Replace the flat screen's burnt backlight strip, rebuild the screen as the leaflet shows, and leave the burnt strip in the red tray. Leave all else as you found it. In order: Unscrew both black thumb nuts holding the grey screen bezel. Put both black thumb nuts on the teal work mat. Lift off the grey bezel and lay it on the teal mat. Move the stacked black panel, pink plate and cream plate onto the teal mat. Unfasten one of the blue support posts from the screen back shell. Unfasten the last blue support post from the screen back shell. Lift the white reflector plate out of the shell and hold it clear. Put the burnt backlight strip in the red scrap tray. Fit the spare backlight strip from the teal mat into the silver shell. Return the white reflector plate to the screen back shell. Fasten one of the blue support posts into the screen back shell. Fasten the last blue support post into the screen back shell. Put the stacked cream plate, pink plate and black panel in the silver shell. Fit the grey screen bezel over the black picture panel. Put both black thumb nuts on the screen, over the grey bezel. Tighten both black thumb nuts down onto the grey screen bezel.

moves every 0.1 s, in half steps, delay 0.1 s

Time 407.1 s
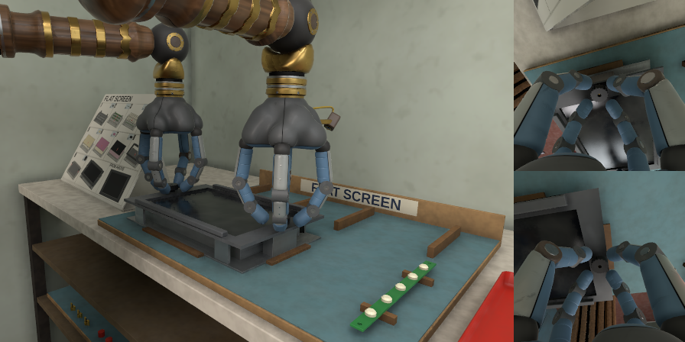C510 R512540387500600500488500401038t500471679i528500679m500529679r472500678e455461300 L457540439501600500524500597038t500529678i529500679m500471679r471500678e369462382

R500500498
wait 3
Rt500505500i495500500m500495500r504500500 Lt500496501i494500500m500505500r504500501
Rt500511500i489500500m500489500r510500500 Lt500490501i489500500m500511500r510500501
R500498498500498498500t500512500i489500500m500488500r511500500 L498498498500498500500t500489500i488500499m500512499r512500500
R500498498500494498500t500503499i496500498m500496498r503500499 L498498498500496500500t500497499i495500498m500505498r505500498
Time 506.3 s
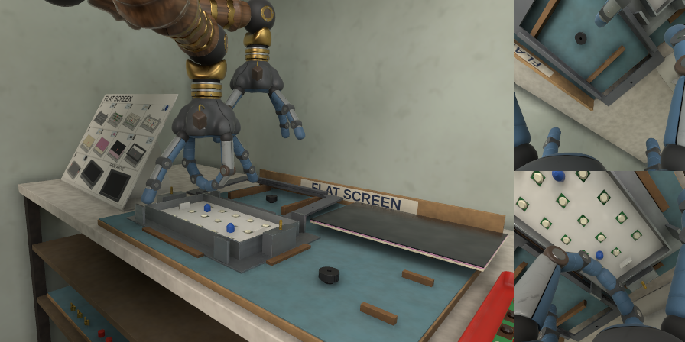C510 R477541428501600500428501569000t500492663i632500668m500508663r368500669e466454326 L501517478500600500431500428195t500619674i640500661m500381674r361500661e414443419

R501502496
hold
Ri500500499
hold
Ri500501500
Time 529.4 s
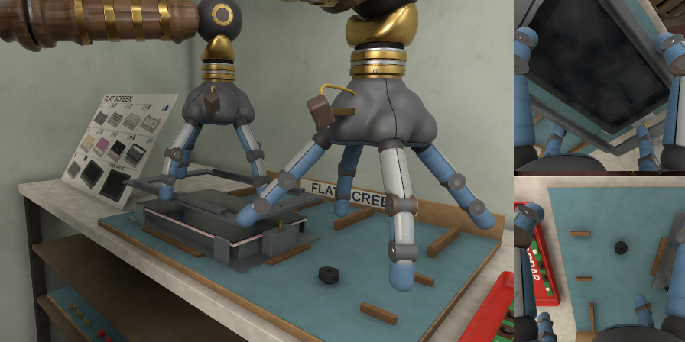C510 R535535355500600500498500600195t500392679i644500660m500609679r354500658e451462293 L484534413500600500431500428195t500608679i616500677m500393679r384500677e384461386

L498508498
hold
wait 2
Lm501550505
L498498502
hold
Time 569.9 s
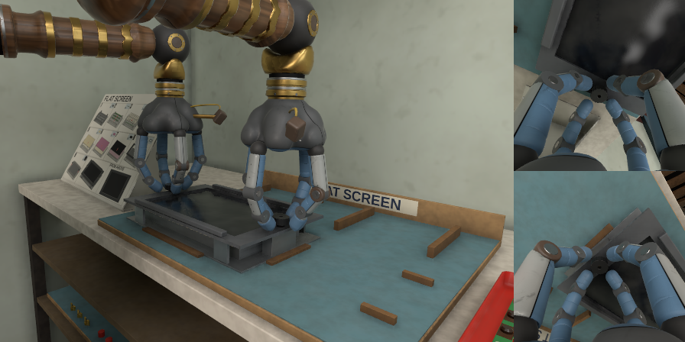C510 R512540388500600501426499568038t500471678i528500679m500529679r472500678e455461300 L457540440500600500552500414038t500529679i528500678m500471679r472500679e371462382

R498498500498408498500 L498498498502410500500
R498498500498410498500 L498498498500410500500
R498498498500410500500 L498498500500410500500
R498498498500408500500 L498498500500410500500
R500500498500416500500 L498498498500416500500
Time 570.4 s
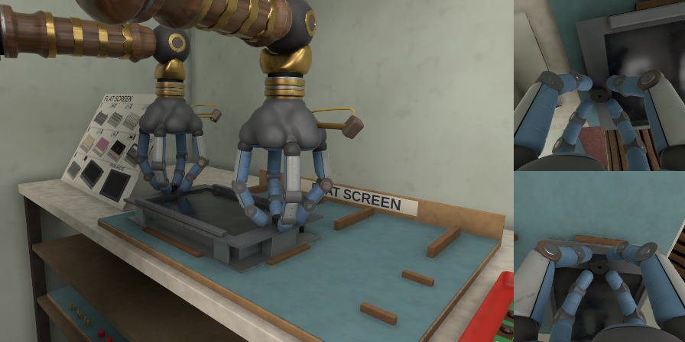C510 R512540387500600500403500476038t500471678i528500679m500529679r472500678e454461300 L457540440499600500600501495038t500529679i528500678m500471679r472500679e371462382

R500500498500450500500 L498498498502448500500
R498498500500484500500
L500500498500498500500
hold
L498498500
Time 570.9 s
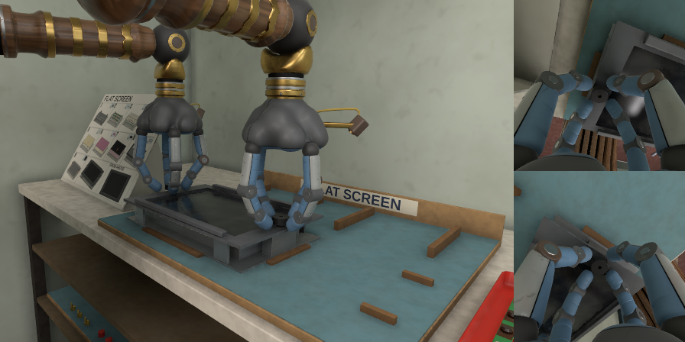C510 R512540388500600500420500439038t500471678i528500679m500529679r472500678e455461300 L457540440499600500593501536038t500529679i528500678m500471679r472500679e371462382

hold
hold
Rt500505500i494500500m500494500r505500500 Lt500495500i496500500m500505500r505500500
Rt500510500i489500500m500489500r510500500 Lt500489500i490500500m500511500r511500500
R498498498500502500500t500511500i488500500m500488500r511500500 L500498498500502498500t500488500i489500500m500511500r511500500
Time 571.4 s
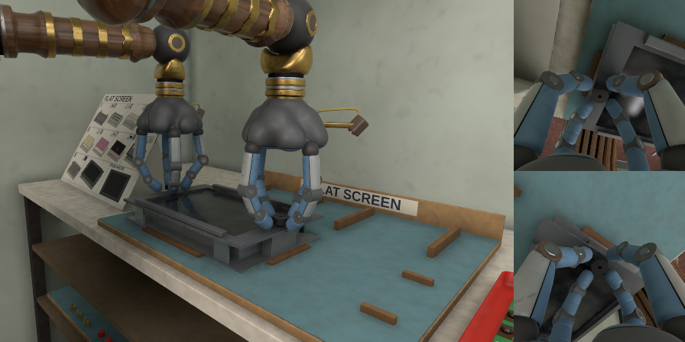C510 R512540388500600500420500440037t500472679i528500679m500528679r472500678e455461300 L457540440499600500593501536037t500528679i528500678m500472679r472500679e371462382

R498498498500504500500t500502499i496500498m500496498r503500499 L500498498500506498500t500498499i497500499m500503499r504500499
R498498498500510500500t500504497i492500495m500492495r507500496 L498498500500510500500t500496497i493500496m500508496r508500496
R498500498500518500500t500507495i487500492m500488492r510500493 L498500498500518500500t500492495i488500493m500513492r513500492
R500498500500536500500i488501493m500489494 L498498498500538500500t500492496i489500494m500511494r512499493
R500496500502556500500 L498498500500556500500i490500495
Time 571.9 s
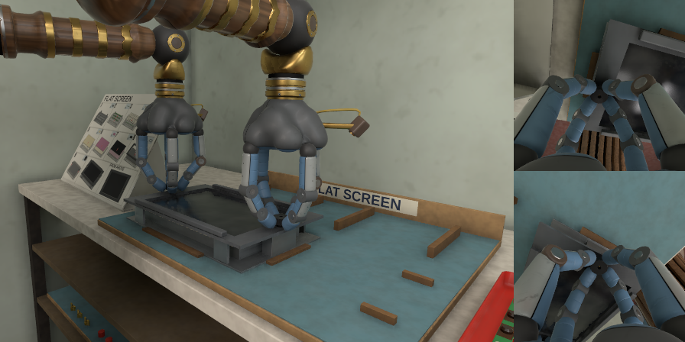C510 R512540387500600500413500450020t500480678i520500678m500520678r480500677e455461300 L457540440500600500597500524020t500520678i520500678m500480678r481500678e371462381

R498496500502574498500 L498498500500574500500t500493496
R498496500500588500500t500508496i486500493m501487493r512500494 L498496498500586500500t500491495i488501493m501513493r514499492
R500496500500592500500t500509495i484500492m501485492r513500493 L498496498500592500500t500490494i486501492m501514492r515499491
R500496500500592500500r514500493 L498496500500592500500
R498496498500592500500i484500491m500485492 L498496500500592500500m500514492r515500492
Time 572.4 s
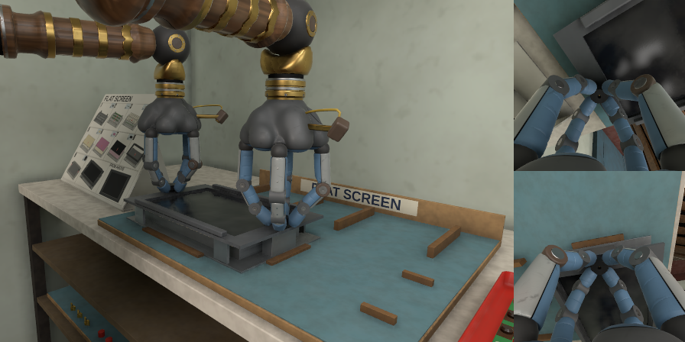C510 R512540387500600500403500526020t500480677i520500678m500519678r481500677e454461300 L457540440499600500585500448019t500519678i520500677m500481678r481500678e371462381

R498496498502592500500 L498496500500592500500t500490495
R498496500502592500500 L498496500500592500500
R498496500500592500500 L498496500500592500500
R498496498500592500500 L500496498500592500500
R498496498502592500500 L500496498500592500500
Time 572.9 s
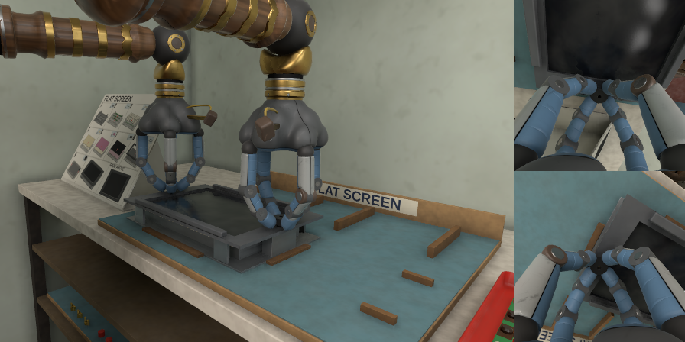C510 R512540387501600500452500588019t500480677i519500678m499519678r481500677e454461300 L457540440500600500521500402019t500519678i520500677m500481677r481500678e370462381

R498496498502592502500 L498496500498592500500
R498496500500592502500 L498496500498592500500
R498496500500592500500 L498496498500592500500
R498496498500590500500 L498496498500592500500
R498496498502590500500i485500492m502486493r514500492 L498496498500592500500
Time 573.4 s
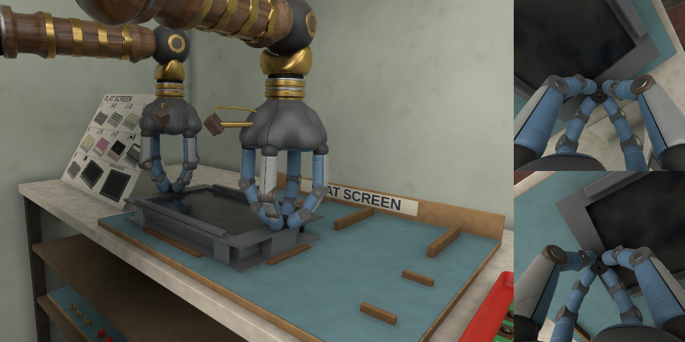C510 R512540387500600500547500588019t500480677i519500678m499519678r480500678e454461300 L457540440500600500430500429019t500519678i520500677m500481678r481500678e370462382

R498496500502592500500 L498496498500592500500
R498496500500592500500 L498496498500592500500
R498496500500592500500 L498496498500590500500
R498496500502592500500 L498496498500590500500
R498496498502592500500 L498496498500592500500
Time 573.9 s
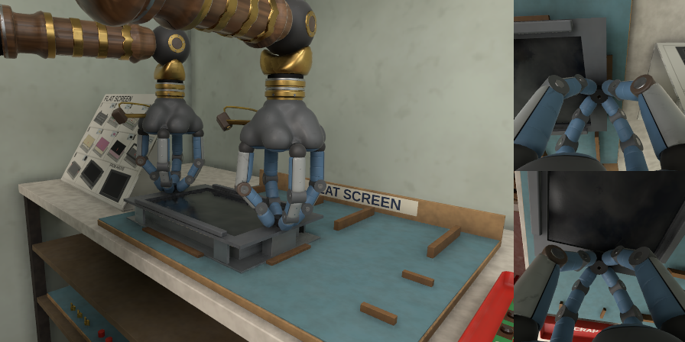C510 R512540387501600500598499518019t500480677i519500678m499519678r480500677e454461300 L457540440499600500400499510019t500519678i519500677m500481678r481500678e370462382

R498496500502592500500 L498496498500592500500
R498496500502592500500 L498496498500592500500
R498496500500586500500 L498496498500586500500
R498496500500552500500 L498496500500552500500
L498496500500516500500
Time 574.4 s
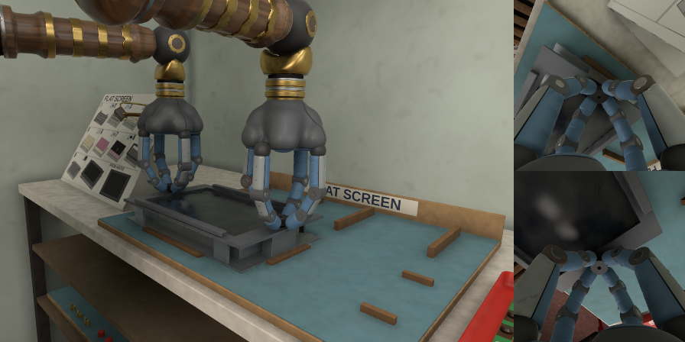C510 R512540387500600500579500439019t500480677i519500678m500519678r481500677e454461300 L457540440499600500441500580019t500519678i519500677m500481678r481500678e370462382

Lm499514492r515501491
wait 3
L498494500
hold
L498494500
hold
hold
Rt500505497i492499496m501493496r507500496 Lt500495497i493500496m499507496r508500496
R498496500500498500500t500501500i499500500m500499500r501500500 L498494500500498498500t500501500i499500500m500501500r501500500
R498496500500490500500t500499500i501500500m500501500r499500500 L498494500500488498500i501500500m500499500r499500500
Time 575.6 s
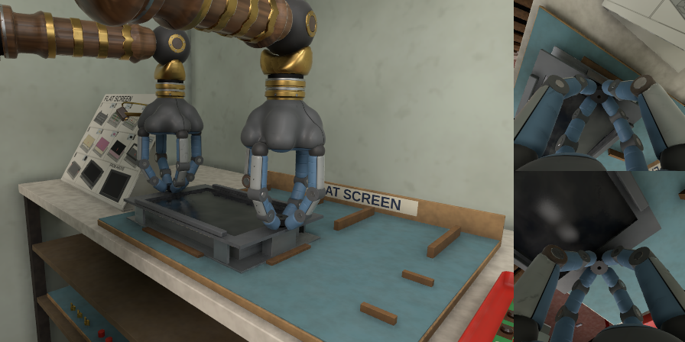C510 R512540387500600500578500438020t500480677i520500678m500519678r480500677e454461300 L457540440499600500443500582019t500519678i520500677m500480678r481500678e371462382

R498496500500478500500t500498500i502500500m500501500r499500500 L498494500500478500500t500502500i501500500m500499500r498500500
R498498498500458500500t500498499i502500499m501502499r498500499 L498496500500460500500t500502500i502500499m500498499r498500499
R498498498500440500500t500497499i503500499m501502499r498500499 L498498498500440500500t500503500i503500499m500498499r497500499
R498500498500424500500t500495501i506500500m501507500r494500500 L498500498500422500500t500506500i507500500m499494499r494500500
R498500498500412500500t500495502i506500501r494500501 L498500498500412500500t500506501i506500501m499494501r494500501
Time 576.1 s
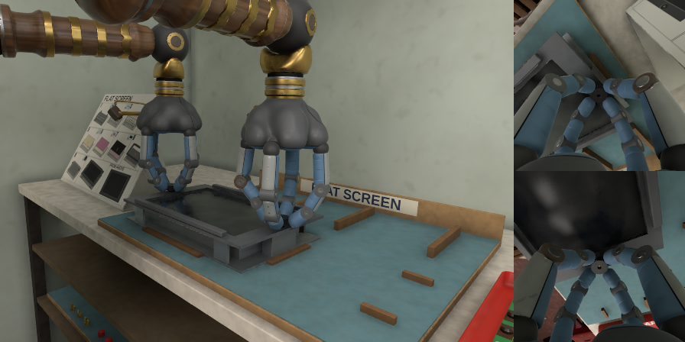C510 R512540388500600500596500473026t500477677i523500678m500523678r477500677e454461300 L457539440500600500415500553027t500523678i523500677m501477678r478500677e370462382

R498498498500410500500t500496502 L498500498500410500500
R500498500500410500500i503500501 L500498500500410500500r497500501
R500500498500408500500t500498500r499500501 L500498500500410500500i501500501
R500498498500408500500t500499500 L498498498500408500500
R498498498500410498500 L498498498500408500500
